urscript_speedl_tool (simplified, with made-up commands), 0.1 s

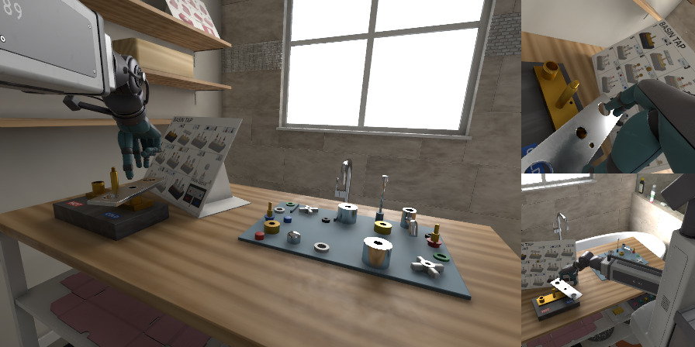R -295 129 596, -2 100 5, -14 -5 99, 78, tips 15 1 122, 23 94 122, 6 94 123, -9 31 78, -18 32 70. Base. Camera 273, 1 22 98, 100 -3 0

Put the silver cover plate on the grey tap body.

speedl(in_tool([0.005, 0.001, 0.001, -0.01, -0.05, 0.73]), a=5)
rq_move(40)
set_thumb([0.000, 0.000, 0.000])
set_index([0.000, 0.000, 0.000])
set_middle([0.000, 0.000, 0.000])
set_ring([0.000, 0.000, 0.000])
set_little([0.000, 0.000, 0.000])
set_base([0.000, 0.000, 0.00])
